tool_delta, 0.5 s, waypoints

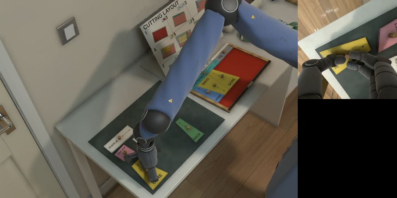R -118 1297 752, -3 100 3, -29 -4 96, 4, tips 0 -15 158, 15 13 160, -15 9 159. Camera 1313, -7 76 65, 100 9 0

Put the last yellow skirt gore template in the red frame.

R484514462500500512496t500505497i500495498m500497499
